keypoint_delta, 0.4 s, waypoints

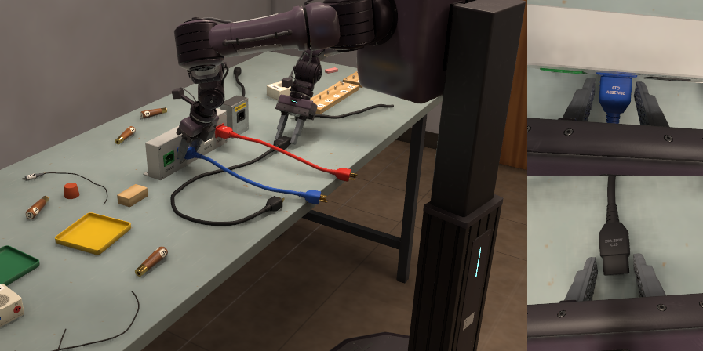R 63 812 1832, -32 82 -48, -83 0 56, 42. L -210 780 1673, -36 90 24, 56 0 83, 46. Base. Camera 834, 0 45 89, 100 0 0

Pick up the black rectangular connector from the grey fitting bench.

R500503499466501522533501478 L500500500 B500500500
